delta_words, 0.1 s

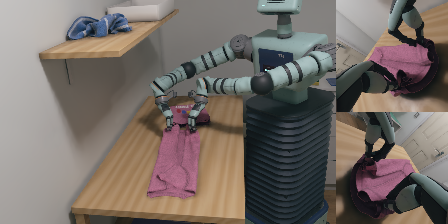R -42 672 1440, 0 100 0, 27 0 -96, 0, tips 11 30 105, 14 42 105, 2 43 105. L 73 673 1425, 0 100 0, 51 0 86, 0, tips 15 -43 103, 17 -55 104, 3 -46 104. Base. Camera 739, -3 38 93, 100 8 0

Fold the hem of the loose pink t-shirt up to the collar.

R up 18 near 5 cw 1t504522491i502487494m501493496 L right 1 up 18 near 5 tipaway 0t500484492i500510497m500504498 B500500500
